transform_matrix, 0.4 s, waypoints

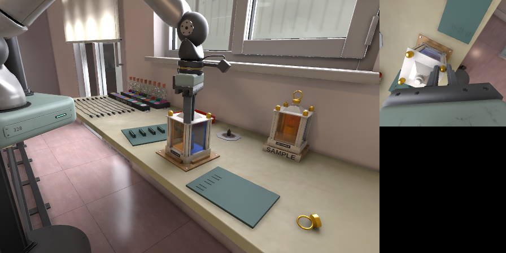R 577 127 887, 0 0 -100, -2 -100 0, 19. Base. Camera 715 -400 1052, -23 91 -33, 96 26 5
matrix: 1.000 -0.025 0.004 0.577 -0.025 -1.000 0.000 0.127 0.004 -0.001 -1.000 0.887; gripper: 0.019
base: 0.000 0.000 0.000

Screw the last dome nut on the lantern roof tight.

matrix: 0.644 0.765 -0.001 0.576 0.765 -0.644 -0.002 0.127 -0.002 0.001 -1.000 0.887
